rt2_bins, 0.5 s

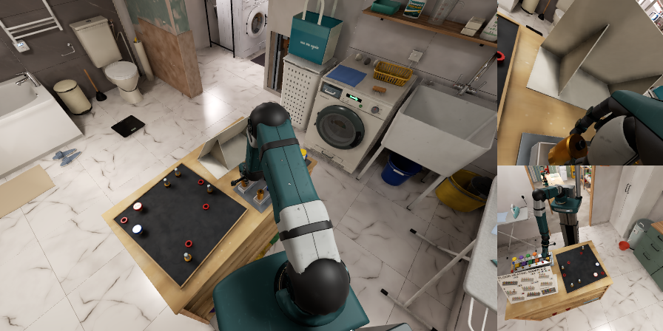R 610 -25 100, 0 0 -100, 100 -7 0, 14, tips 9 25 125, 22 65 126, 7 44 70. Base. Head -18 52. Camera 12 149 1001, 59 -19 -79, -31 -95 0

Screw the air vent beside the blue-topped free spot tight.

0 128 128 128 128 128 128 199 126 110 131 124 147 133 128 128 128 128 128 128 128 128
